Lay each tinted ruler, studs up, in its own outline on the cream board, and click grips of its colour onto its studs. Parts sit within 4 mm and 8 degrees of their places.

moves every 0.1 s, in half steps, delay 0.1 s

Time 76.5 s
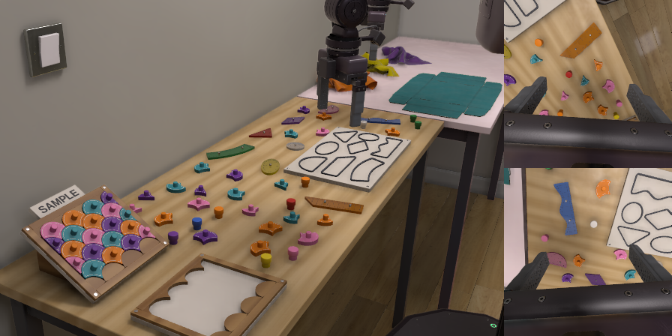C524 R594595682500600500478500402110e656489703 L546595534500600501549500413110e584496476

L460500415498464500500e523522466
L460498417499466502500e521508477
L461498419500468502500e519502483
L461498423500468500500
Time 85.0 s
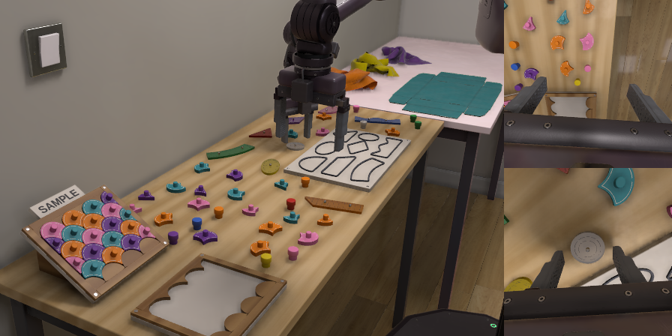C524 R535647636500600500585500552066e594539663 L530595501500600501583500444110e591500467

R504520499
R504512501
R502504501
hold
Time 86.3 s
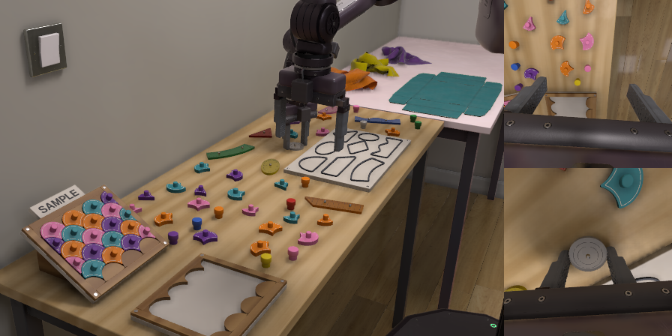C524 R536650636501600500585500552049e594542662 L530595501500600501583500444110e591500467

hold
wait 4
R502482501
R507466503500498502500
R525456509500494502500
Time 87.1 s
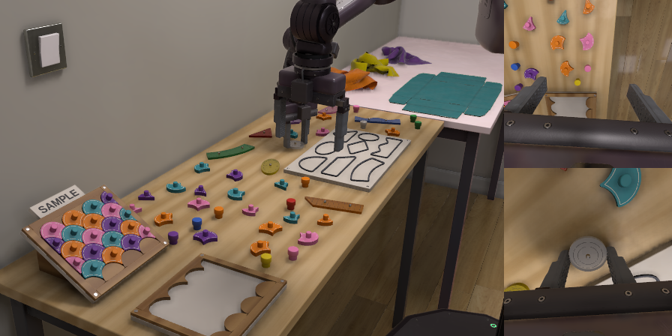C524 R536647636500600500585500553049e594540664 L530595501500600501583500444110e591500467

R548454513500486500500
R570464521500478498500
R588482525500474498500e535476564
R596494525500472500500e541478562
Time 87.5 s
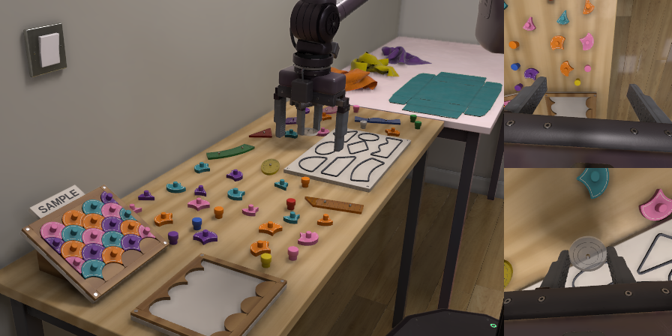C524 R552640641500600500575500567049e601533679 L530595501500600501583500444110e591500467

R596498525498470500500
R596500525498470499500
R596500525500470498500
R594500523500470500500
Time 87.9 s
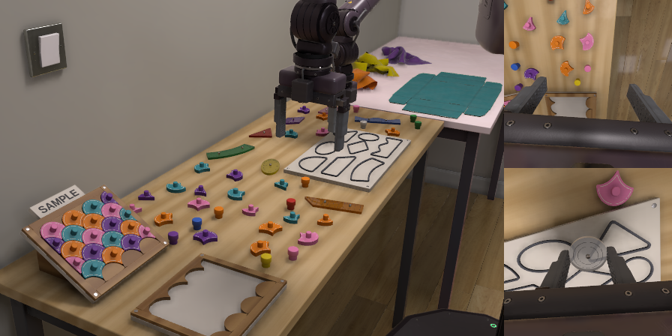C524 R571639645500600500559500580049e613530692 L530595501500600501583500444110e591500467

R587502523500472500500
R574506520500478500500
R559508517500482500500
R542510511500488498500
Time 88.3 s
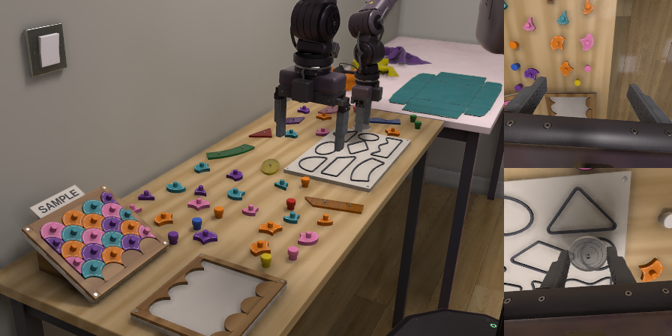C524 R587641650500600500544500590049e624529700 L530595501500600501583500444110e591500467

R524510505500494498500
R511506504
hold
hold
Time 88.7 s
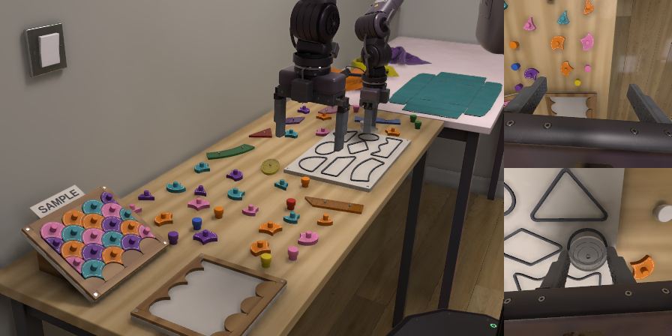C524 R590642650501600500541500591049e625530700 L530595501500600501583500444110e591500467

R502512500500500502500e488498494
R502524500e486506491
R500522500
R502516500500500500512
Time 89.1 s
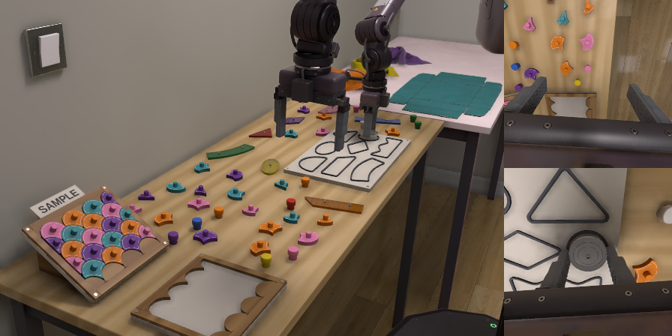C524 R590646650500600500542500591049e624531699 L530595501500600501583500444110e591500467

hold
hold
hold
hold
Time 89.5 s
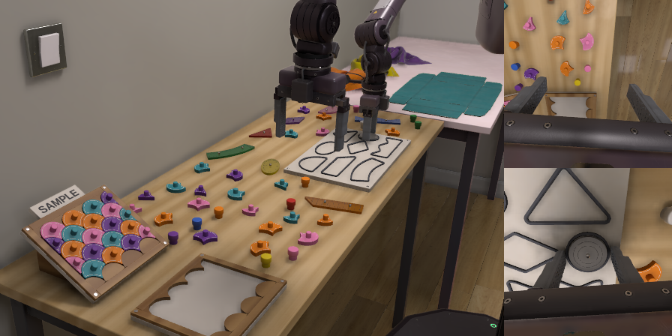C524 R590647650500600500541500591061e623531699 L530595501500600501583500444110e591500467

hold
R502486501
R503470505500500500492
R511466528500496500500
R521470555500490500500
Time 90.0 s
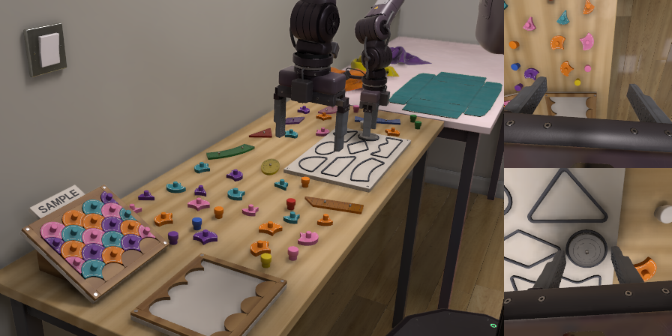C524 R591641654500600500539500592058e627528701 L530595501500600501583500444110e591500467

R530482575500488500500
R533492587500486500500e583492532
R534498593500486500500
R534500593500486500500
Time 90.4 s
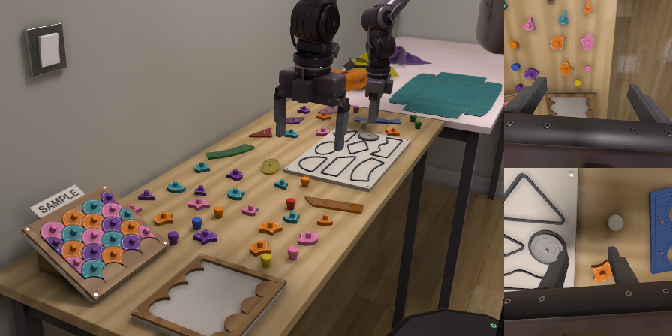C524 R597640671500600500531500595053e645526708 L530595501500600501583500444110e591501467

R533500589500486500500
R531502581500486500500
R524504568500488502500
R519504555500490500500
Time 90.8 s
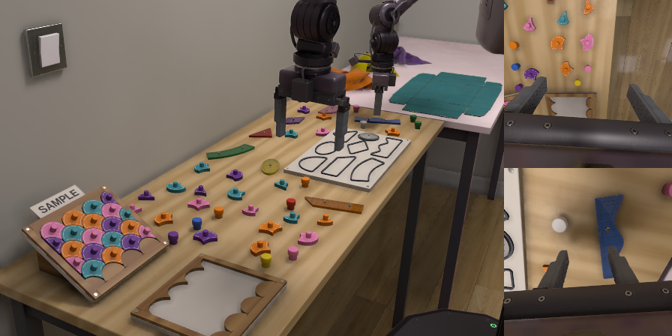C524 R604640689500600499521501598053e659524710 L530595502500600501583500444110e591501467

R515506540502494500500
R509508522
R506504509500498500500
hold
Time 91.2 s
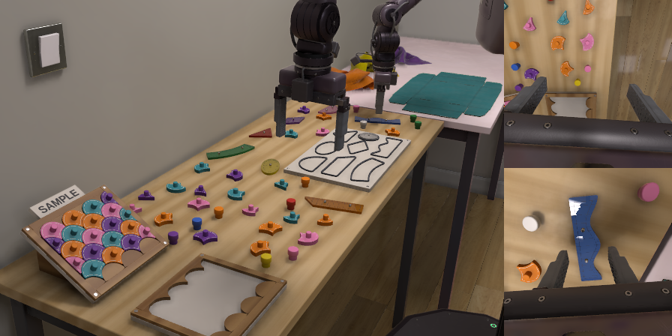C524 R606642695500600500518500598053e662524710 L530595502500600501583500444110e591500468

hold
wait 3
R499500496
hold
hold
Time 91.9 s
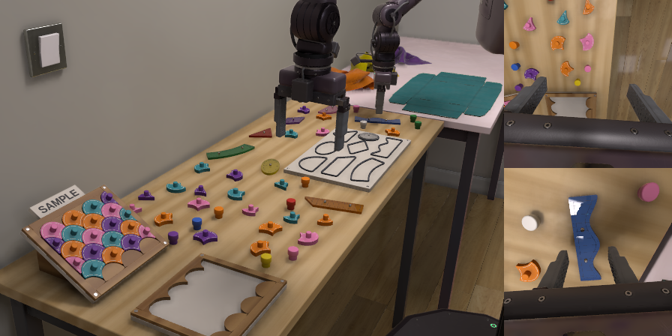C524 R605642695500600500517500598053e661524710 L530595502500600501583500444110e591501467

hold
R502512500
R502526500
R502532501
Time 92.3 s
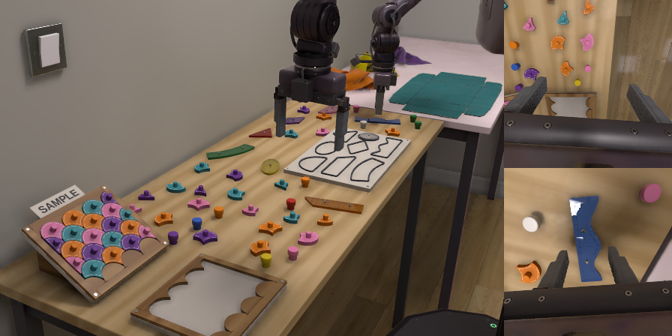C524 R605644695500600500517500598053e659525709 L530595501500600501583500444110e591501467

R500528500
R502520500
R502512500
R502506500
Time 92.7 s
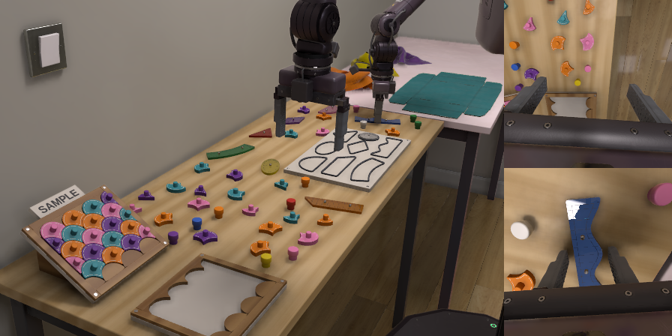C524 R605650695500600500517500598053e656527709 L530595502500600500583500444110e591501467

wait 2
R502498500500500500460
R502498500500500500460
R502498500500500500460
hold
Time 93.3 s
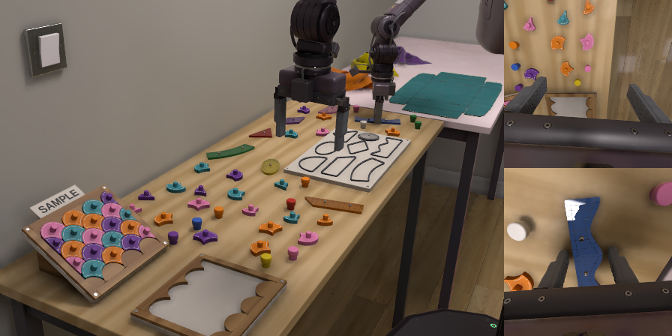C524 R605650695500600500517500598053e656527709 L530595502500600501583500444110e591501467

hold
R502498500500500502460
R502498500500500502490
R502500500500500500490
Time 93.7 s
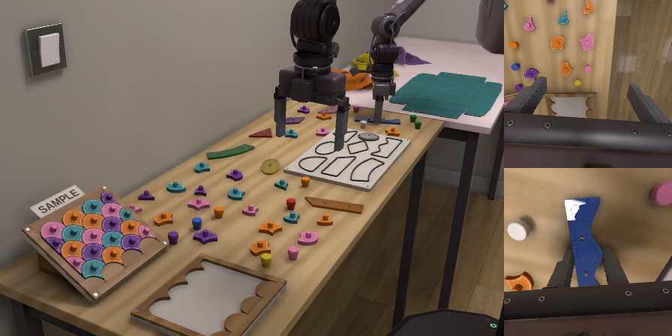C524 R605650695500600500517500598038e656527709 L530595501500600501583500444110e591501467

R501500498500500500490
hold
hold
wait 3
R502484500
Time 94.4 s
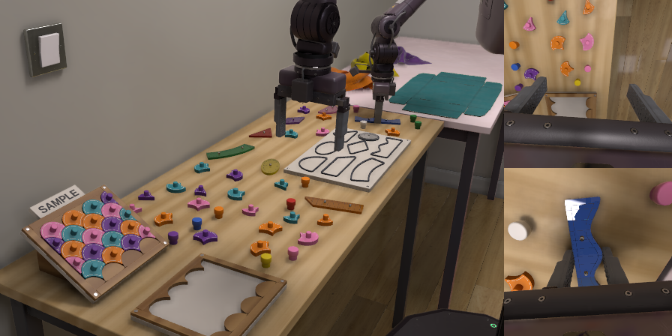C524 R605650695500600500517500598038e656527709 L530595501500600501583500444110e591501467

R501466498
R499454486500492500500
R499452467502482500500
R497466451502474500500
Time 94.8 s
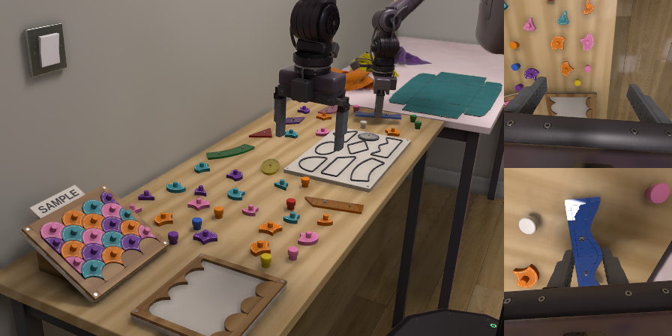C524 R605643692499600500513500599038e661525710 L530595502500600500583500444110e591501467

R497484441500468500500
R494494438500466500500
R496498437500466500500
R496500437500466498500
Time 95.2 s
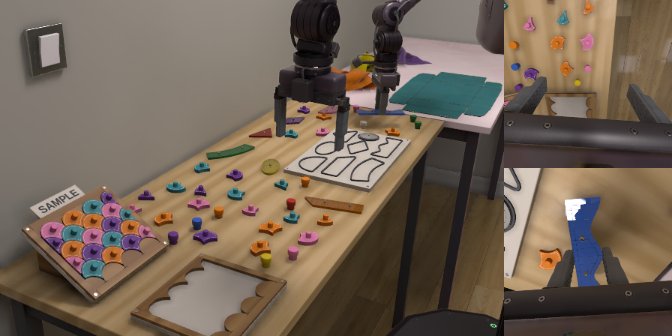C524 R604639680500600501489499599038e655525709 L530595501500600501583500444110e591500468

R495500435498466500500
R496500437498466500500
R498498437500466500500
R496498437500466500500
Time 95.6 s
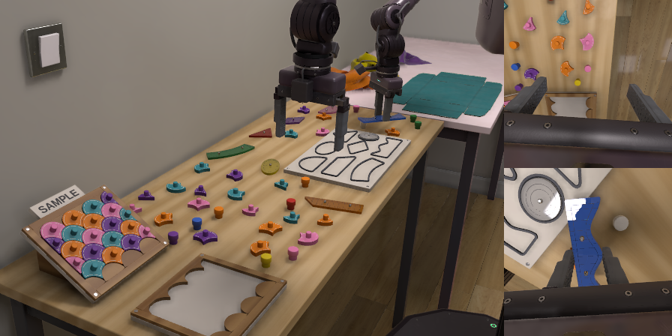C524 R602640666500600500463500593038e645527708 L530595501500600501583500444110e591501467

R496498437500466500500
R496500437500466500500e435506478
R496500437500466500500
R496498439500466500500
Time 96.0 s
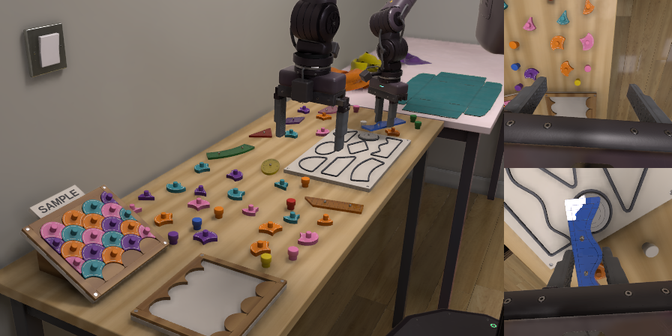C524 R601640652500600500440500580038e632529704 L530595501500600501583500444110e591500467

R496498439500466500500
R496500439498466500500
R497502441498468500500
R497504451500474500500
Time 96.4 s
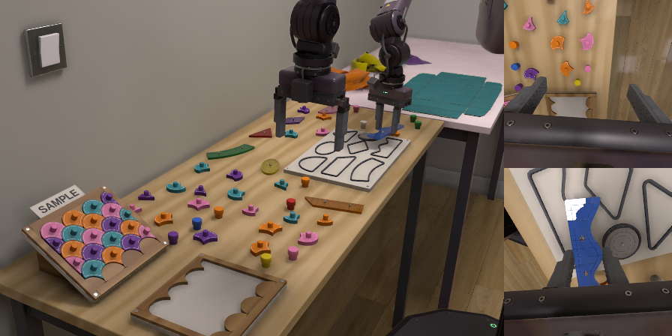C524 R600640638500600500421500562038e620532697 L530595501500600501583500444110e591500467

R497506462500478500500
R500510473500486500500
R501510485500492500500
hold
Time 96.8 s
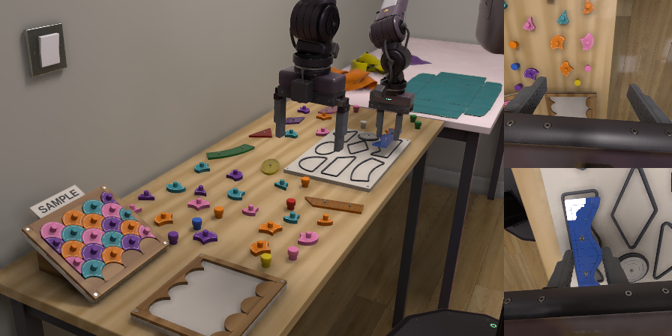C524 R599642630500600500413500550038e614534692 L530595501500600501583500444110e591500467

R502500501
R502500501
hold
hold
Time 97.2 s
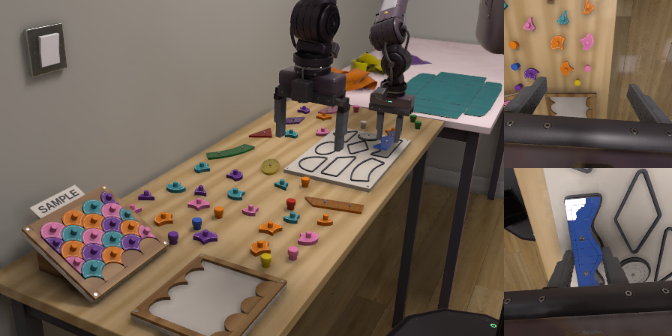C524 R599642630500600500413500549038e614534692 L530595501500600501583500444110e591500467

hold
R503498503
hold
hold
hold
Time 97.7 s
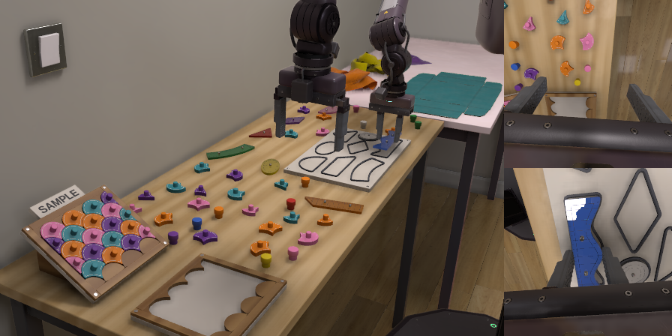C524 R599642630500600500413500549038e614534692 L530595501500600501583500444110e591500467

R502512501
R502524501
R502524501
R502516501500498502511
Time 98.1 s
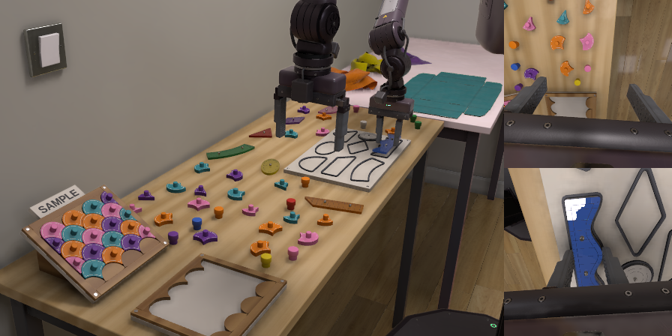C524 R599646630500600500413500549038e614536691 L530595501500600501583500444110e591500467

R502508501
R502502501498500500500
hold
hold
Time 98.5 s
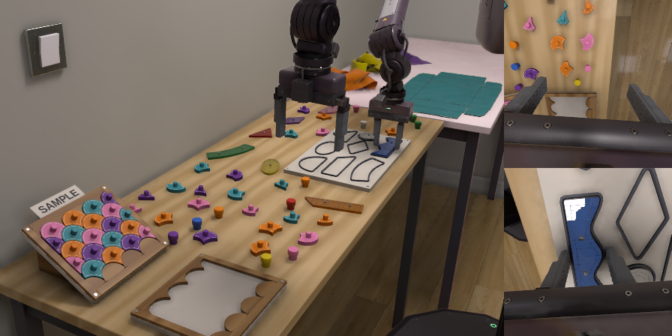C524 R599647630500600500412500548049e614537691 L530595501500600501583500444110e591500467

hold
R504484499
R503470505500500500513e499478504
R493466532500502500500
R483470561
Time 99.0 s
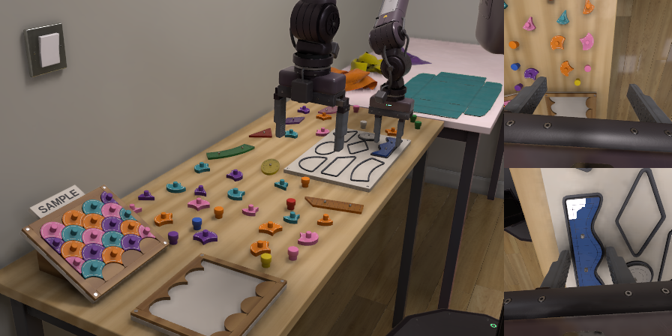C524 R599643631500600500413500548049e616533694 L530595501500600501583500444110e591500467

R476480584500502500500
R475492594500504500500
R473498597500504500500
R473500597500504500500
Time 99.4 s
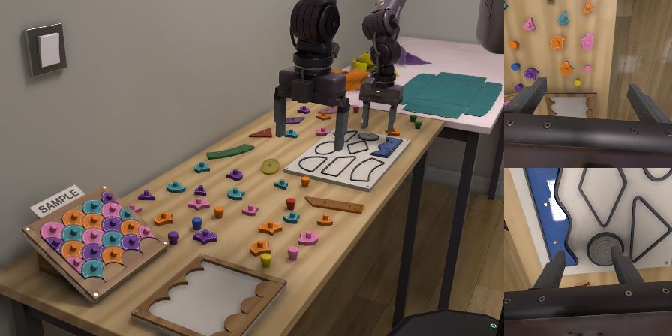C524 R593639650500600500414500551062e628527702 L530595501500600501583500444110e591500467

R473500595500504502500
R473500595502504501500
R473498597502504500500
R473498595500504500500
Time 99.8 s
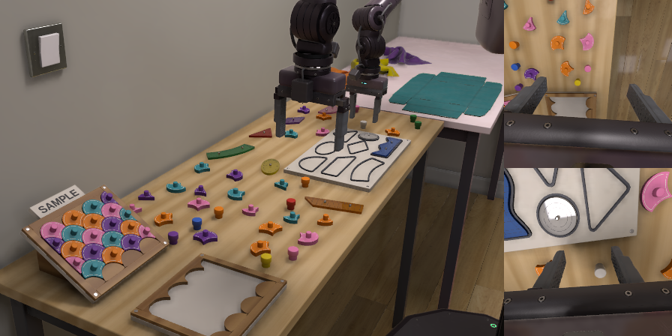C524 R586640671500600500415500553062e636525705 L530595501500600501583500444110e591500467

R473498595
R473498597500504500500
R473498595
R472500593500504502500
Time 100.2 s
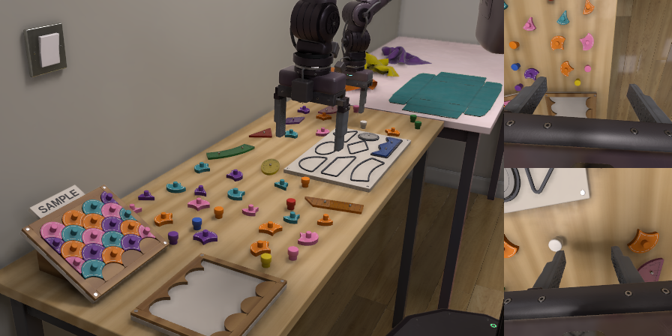C524 R580639692500600499417501556062e638525706 L530595501500600501583500444110e591500467

R472500591
R475502588502504500500
R480502574
R485504559
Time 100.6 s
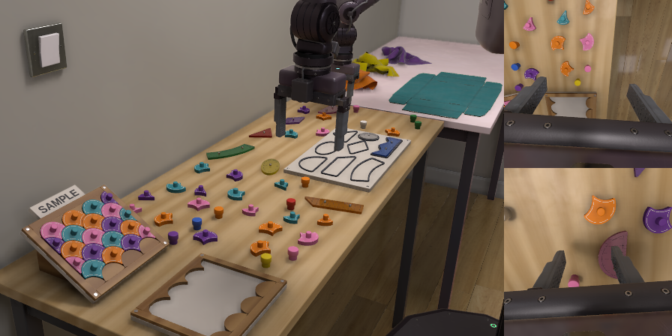C524 R573640714500600500419500558062e633526704 L530595502500600500583500444110e591500467

R489506540
R495506524500502502500
R500504508
R502500501
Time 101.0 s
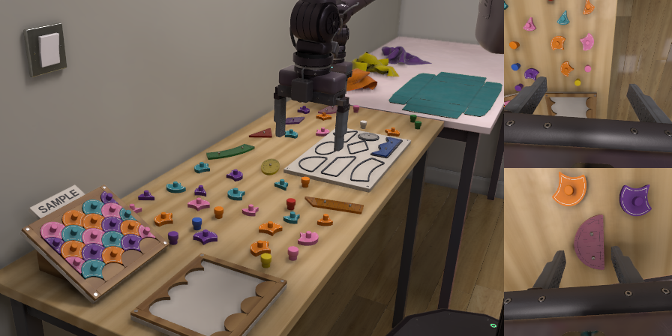C524 R571642720500600500419500559062e631528703 L530595502500600500583500444110e591500467

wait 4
R501498498
hold
hold
hold
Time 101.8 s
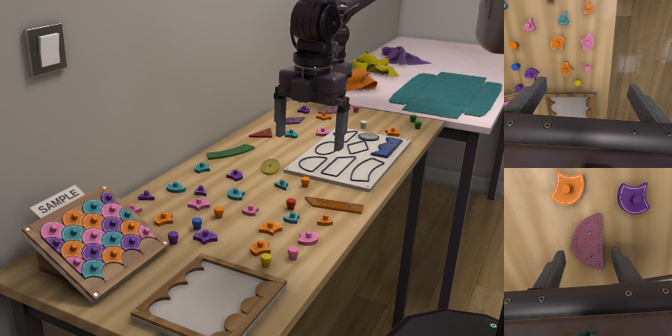C524 R571642720499600500419500559062e631528703 L530595502500600501583500444110e591500467

R501512498
R501526498
R504532499
R502528500
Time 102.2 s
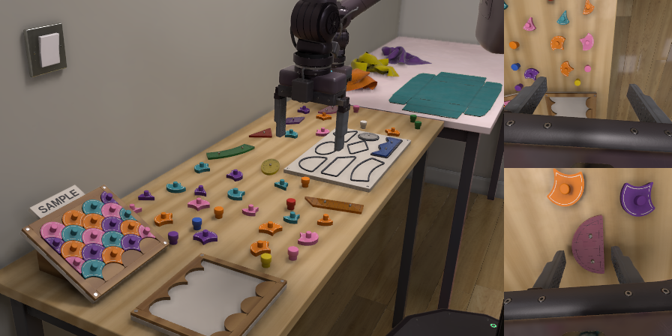C524 R571646720500600500419500559062e629530702 L530595502500600501583500444110e591500467

R504520499
R501512498
R502506500
hold
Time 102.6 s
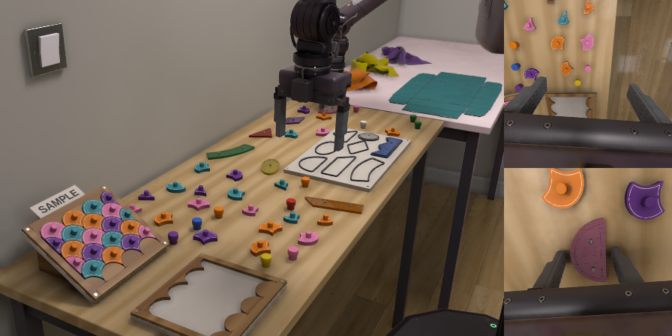C524 R571650720499600500419500559062e627532701 L530595502500600501583500444110e591500467

hold
R502498500500500500460
R502498500500500500460
R504498499500500500460
hold
R502498500500500500460
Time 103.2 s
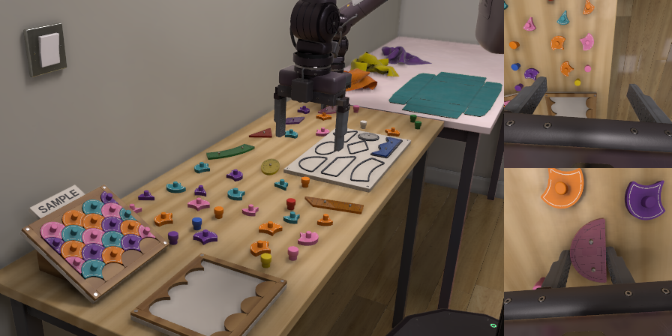C524 R571650720500600500419500559046e627532701 L530595502500600501583500444110e591500467

R502498500500500500490
R501498498500500500490
R501498498500500500490
hold
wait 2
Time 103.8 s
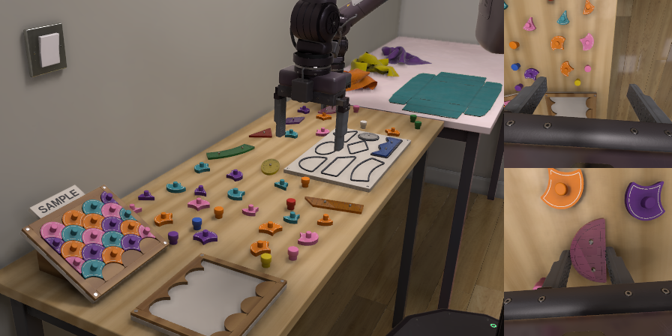C524 R571650720500600500419500559046e627533701 L530595502500600501583500444110e591500467

hold
R504480499
R503462497500502500500
R499452486500510500500
R495452470500520500500
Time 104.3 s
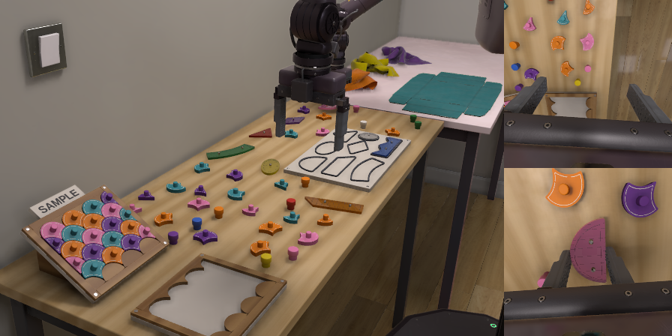C524 R571644719500600500421500561046e630529703 L530595502500600500583500444110e591500467

R492468459500528500500
R491486453500534500500
R488496449500536500500
R490498449500536500500
